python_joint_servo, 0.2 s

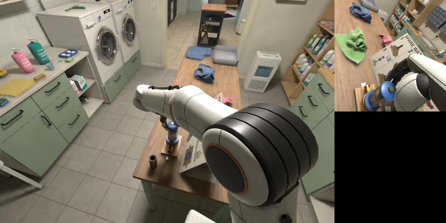R joints -58 23 99 -63 76 90, 474 412 203, 1 1 -100, 84 -54 0, 46, tips 22 33 176, 34 100 178, 9 100 178, -15 61 79, -31 59 72. Torso joints 568. Camera 12 197 817, 62 33 -71, 47 -88 0
arm.servo_j([-1.012, 0.402, 1.728, -1.102, 1.328, 1.576])
arm.gripper.move(0.046)
arm.move_thumb(0.022, 0.033, 0.176)
arm.move_index(0.034, 0.100, 0.178)
arm.move_middle(0.009, 0.100, 0.178)
arm.move_ring(-0.015, 0.061, 0.079)
arm.move_little(-0.031, 0.059, 0.072)
torso.move(0.568)

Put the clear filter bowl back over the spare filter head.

arm.servo_j([-1.003, 0.567, 1.475, -1.105, 1.723, 1.675])
arm.gripper.move(0.031)
arm.move_thumb(0.025, 0.064, 0.168)
arm.move_index(0.032, 0.082, 0.174)
arm.move_middle(0.009, 0.084, 0.172)
arm.move_little(-0.030, 0.059, 0.073)
